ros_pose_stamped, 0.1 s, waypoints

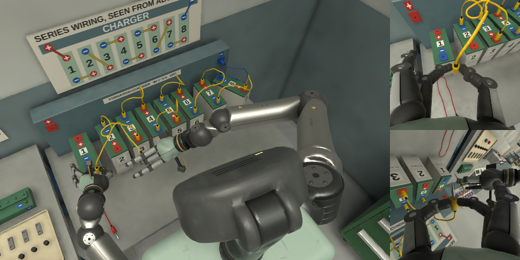R 499 18 1054, 37 76 -54, -57 64 51, 9, tips 0 -16 128, 23 78 145, 0 11 130, -23 78 145. L 574 176 994, 80 -20 -57, -33 -93 -13, 9, tips 0 16 144, 23 -78 145, 0 -11 145, -23 -78 145. Base. Camera 7 129 1918, 48 -31 -82, -52 -86 2
right_pose: {position: {x: 0.4994, y: 0.0184, z: 1.0540}, orientation: {x: -0.201, y: 0.854, z: 0.372, w: 0.305}}
right_gripper: {position: 0.0088}
right_thumb: {thumb_x: 0.0000, thumb_y: -0.0157, thumb_z: 0.1283}
right_index: {index_x: 0.0230, index_y: 0.0781, index_z: 0.1452}
right_middle: {middle_x: 0.0000, middle_y: 0.0108, middle_z: 0.1301}
right_ring: {ring_x: -0.0230, ring_y: 0.0779, ring_z: 0.1454}
left_pose: {position: {x: 0.5737, y: 0.1761, z: 0.9936}, orientation: {x: 0.867, y: -0.179, z: 0.464, w: 0.021}}
left_gripper: {position: 0.0090}
left_thumb: {thumb_x: 0.0000, thumb_y: 0.0157, thumb_z: 0.1440}
left_index: {index_x: 0.0230, index_y: -0.0779, index_z: 0.1453}
left_middle: {middle_x: 0.0000, middle_y: -0.0110, middle_z: 0.1455}
left_ring: {ring_x: -0.0230, ring_y: -0.0783, ring_z: 0.1450}
base: {forward: 0.0000, left: 0.0000, turn_left: 0.000}

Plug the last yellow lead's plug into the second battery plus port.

right_pose: {position: {x: 0.5094, y: 0.0111, z: 1.0428}, orientation: {x: -0.218, y: 0.832, z: 0.374, w: 0.348}}
right_gripper: {position: 0.0000}
right_thumb: {thumb_x: 0.0000, thumb_y: -0.0075, thumb_z: 0.1240}
right_index: {index_x: 0.0230, index_y: 0.0789, index_z: 0.1447}
right_middle: {middle_x: 0.0000, middle_y: -0.0026, middle_z: 0.1224}
right_ring: {ring_x: -0.0230, ring_y: 0.0778, ring_z: 0.1454}
left_pose: {position: {x: 0.5986, y: 0.1710, z: 1.0112}, orientation: {x: 0.861, y: -0.174, z: 0.479, w: 0.017}}
left_gripper: {position: 0.0000}
left_thumb: {thumb_x: 0.0000, thumb_y: -0.0055, thumb_z: 0.1343}
left_index: {index_x: 0.0230, index_y: -0.0778, index_z: 0.1454}
left_middle: {middle_x: 0.0000, middle_y: 0.0186, middle_z: 0.1286}
left_ring: {ring_x: -0.0230, ring_y: -0.0779, ring_z: 0.1451}
base: {forward: -0.0002, left: -0.0005, turn_left: -0.001}
